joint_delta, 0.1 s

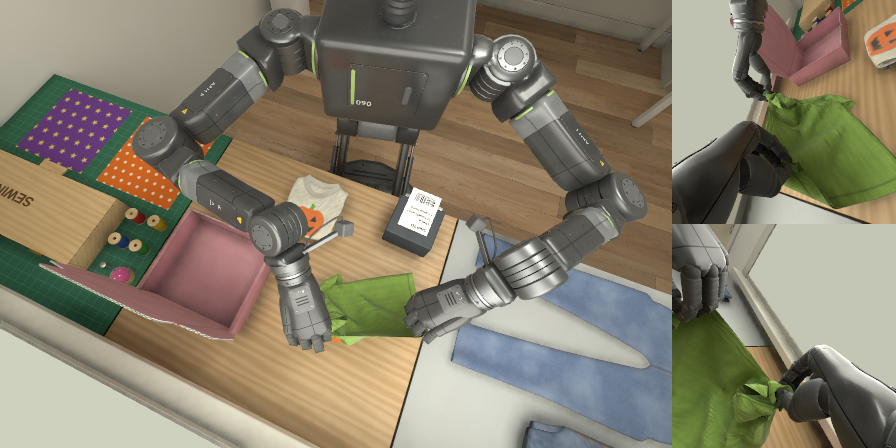R joints 89 34 -76 102 51 -60 44, 593 -39 177, 23 12 -96, 84 47 26, 0, tips 14 47 121, 17 60 126, 3 58 125, -13 51 122, -28 54 109. L joints 75 48 -55 105 81 -68 -19, 534 145 164, 22 0 -98, -39 91 -9, 0, tips 17 -49 120, 20 -60 125, 4 -54 124, -12 -54 122, -28 -54 110. Torso joints 207. Base. Camera 613 -1 779, -36 -8 -93, -19 98 -1

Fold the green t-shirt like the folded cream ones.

R490481496463487513496500t505525486i503478491m501491495r500500500l500499500 L495490502446500507506500t503478487i500521492m501507496r501506498l500500500 B500500500
